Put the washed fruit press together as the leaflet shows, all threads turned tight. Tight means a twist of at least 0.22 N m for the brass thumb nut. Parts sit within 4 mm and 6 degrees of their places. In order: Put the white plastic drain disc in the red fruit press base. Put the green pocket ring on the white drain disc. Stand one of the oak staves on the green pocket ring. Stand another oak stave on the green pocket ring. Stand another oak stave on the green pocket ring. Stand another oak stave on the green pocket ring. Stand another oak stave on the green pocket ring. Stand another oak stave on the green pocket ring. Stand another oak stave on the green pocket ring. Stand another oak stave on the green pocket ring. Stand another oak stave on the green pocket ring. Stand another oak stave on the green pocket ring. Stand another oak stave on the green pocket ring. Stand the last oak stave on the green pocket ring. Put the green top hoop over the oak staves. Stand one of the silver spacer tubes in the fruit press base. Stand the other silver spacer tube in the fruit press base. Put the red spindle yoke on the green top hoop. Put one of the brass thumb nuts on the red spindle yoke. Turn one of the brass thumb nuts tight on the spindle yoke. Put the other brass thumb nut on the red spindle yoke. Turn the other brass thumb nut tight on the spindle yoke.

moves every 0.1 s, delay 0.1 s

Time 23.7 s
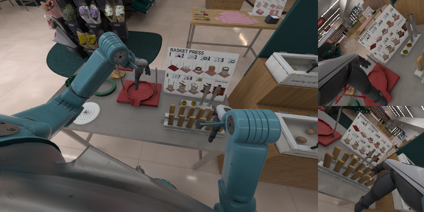C553 R552600304500600500541500591096t515488623i521606624m504606625e552606236 L480592361500600500459500409096t515512623i521394624m504394625e416583310 E524553

hold
E489500
E464500
E433500
E412500
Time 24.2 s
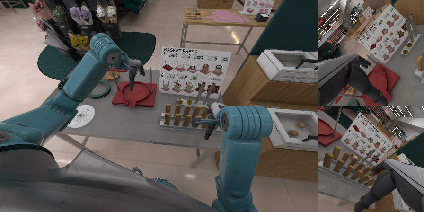C553 R543600310500600500529500596096t515488623i521606624m504606625e551606243 L464592358500600500471500404096t515512623i521394624m504394625e407583299 E517553

E410500
E431500
hold
hold
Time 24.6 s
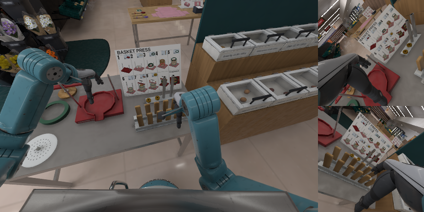C553 R516600320500600500497500600096t515488623i521606624m504606625e545606259 L426592340500600500503500400096t515512623i521394624m504394625e391583266 E498553

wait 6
Li501500500
Li502500500m501500500
Lm502500500
Li502500500
hold
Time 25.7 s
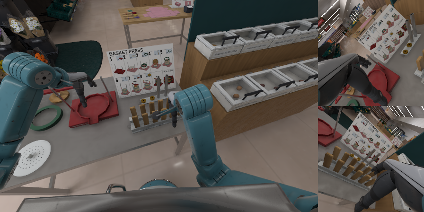C553 R514600320500600500495500600096t515488623i521606624m504606625e544606260 L424592338500600500505500400096t515512623i524395624m506394625e391583264 E497553

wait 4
Ri501500500
Ri502500500m501500500
Rm502500500
Rm502500500
hold
Ri501500500
hold
hold
B501503501
B506512502
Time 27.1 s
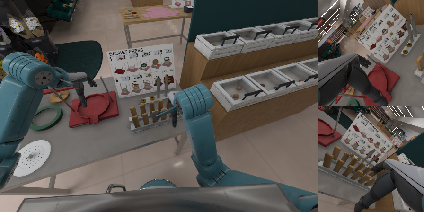C553 R514600320500600500495500600096t515488623i524605624m506606625e544606260 L424592338500600500505500400096t515512623i524395624m506394625e390583264 E497553

B512525504
B518537506
B522546508
B524551508
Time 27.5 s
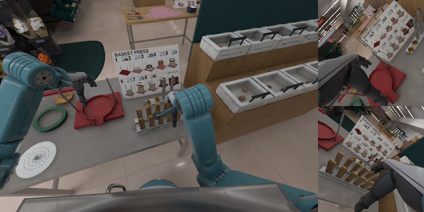C553 R514600320500600500495500600096t515488623i524605624m506606625e541606261 L424592338500600500505500400096t515512623i524395624m506394625e387583264 E497553

B525553509
B524552509
B522547508
B519539506
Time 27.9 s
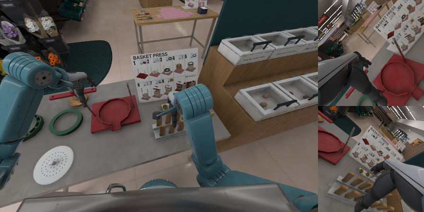C553 R514600320500600500495500600096t515488623i524605624m506606625e542606261 L424592338500600500505500400096t515512623i524395624m506394625e388583264 E497553

B514529505
B508516503
hold
hold
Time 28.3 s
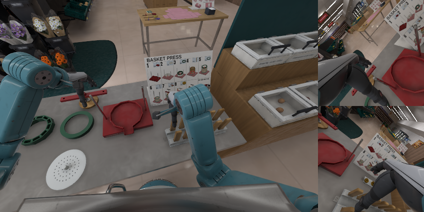C553 R514600320501600500495500600096t515488623i524605624m506606625e545606259 L424592338500600500505500400096t515512623i524395624m506394625e392583263 E497553

hold
hold
hold
hold
